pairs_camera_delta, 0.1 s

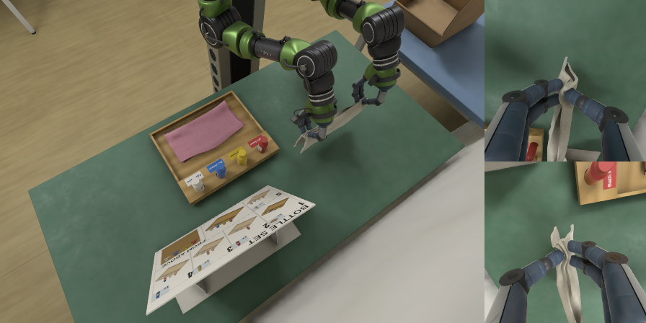R 203 -90 775, -1 39 92, -48 -81 34, 4, tips 0 -10 142, 12 11 145, -12 11 145. L 391 -200 823, -1 39 92, 59 75 -31, 2, tips 0 8 142, 12 -11 146, -12 -12 146. Base. Camera 844, 1 -39 -92

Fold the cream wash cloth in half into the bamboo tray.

R: position x=-48 y=-46 z=+11 rotation rx=+0.2 ry=+0.0 rz=+1.1 grip=-4 thumb thumb_x=+0 thumb_y=+12 thumb_z=-5 index index_x=+0 index_y=-12 index_z=-5 middle middle_x=+0 middle_y=-13 middle_z=-6 | L: position x=-47 y=-45 z=+12 rotation rx=+0.1 ry=-0.4 rz=-0.9 grip=-2 thumb thumb_x=+0 thumb_y=-13 thumb_z=-6 index index_x=+0 index_y=+12 index_z=-5 middle middle_x=+0 middle_y=+14 middle_z=-5
